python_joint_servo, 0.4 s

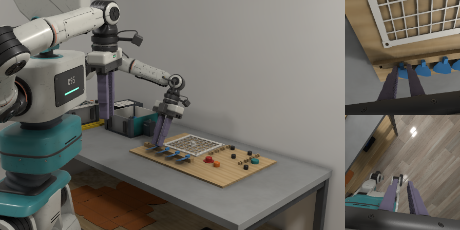R joints 137 44 -98 113 -50 100 -110, 330 -175 1189, 0 0 -100, 0 -100 0, 26. L joints 52 89 -66 96 -69 86 62, 306 443 895, -22 -36 -91, 85 -52 0, 23. Torso joints 389. Base. Camera 761 -1284 1521, -21 94 -27, 97 23 2
right.servo_j([2.384, 0.775, -1.710, 1.970, -0.868, 1.747, -1.923])
right.gripper.move(0.026)
left.servo_j([0.902, 1.560, -1.159, 1.679, -1.213, 1.508, 1.081])
left.gripper.move(0.023)
torso.move(0.389)
base.move(0.000, 0.000, 0.000)

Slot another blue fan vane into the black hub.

left.gripper.move(0.000)
